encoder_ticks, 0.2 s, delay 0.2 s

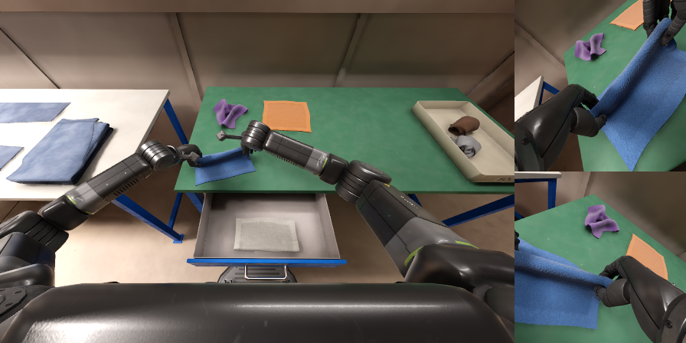R joints 58 10 -71 82 26 -72 67, 542 52 873, -1 14 -99, 100 5 0, 0, tips 16 45 122, 19 61 125, 4 60 125, -12 54 122, -28 56 109. L joints 37 52 -52 101 39 -52 41, 506 246 840, 3 -11 -99, -99 12 -5, 1, tips 17 -44 121, 20 -61 126, 5 -58 124, -12 -54 121, -28 -56 110. Torso joints 333. Base. Head 0 54. Camera 72 2 1414, 57 0 -82, 0 -100 0
2709,2162,1242,2976,2347,1225,2810,0,16,45,122,19,61,125,4,60,125,-12,54,122,-28,56,109,2473,2641,1455,3201,2497,1456,2517,1,17,-44,121,20,-61,126,5,-58,124,-12,-54,121,-28,-56,110,333,0,0,2048,2048,2666

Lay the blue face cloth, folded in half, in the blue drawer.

2734,2200,1254,3019,2429,1249,2700,0,19,70,108,20,41,117,5,51,121,-12,54,122,-28,56,109,2530,2638,1491,3245,2534,1313,2592,0,19,-68,108,20,-40,117,5,-49,121,-12,-54,121,-28,-55,110,334,0,0,2048,2048,2666
